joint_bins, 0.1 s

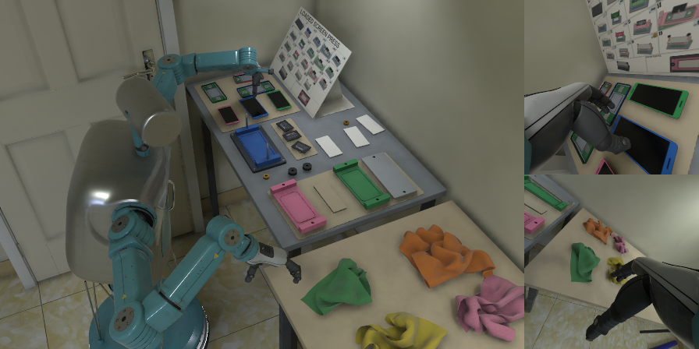R joints 132 84 -85 123 86 -86 39, 474 -370 194, 0 0 -100, 100 0 0, 96, tips 15 -12 123, 21 106 124, 4 106 125. L joints 124 84 -101 92 55 -96 86, 479 629 93, 0 -1 -100, -13 -99 1, 63, tips 15 -8 124, 21 -86 125, 4 -86 125. Torso joints 162. Base. Camera 426 -1204 1318, 3 73 -68, 100 -6 -2

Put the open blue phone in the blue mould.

130 128 130 128 130 126 128 255 128 128 128 128 128 128 128 128 128 137 121 112 105 132 134 132 168 128 128 128 128 128 128 128 128 128 125 128 128 128
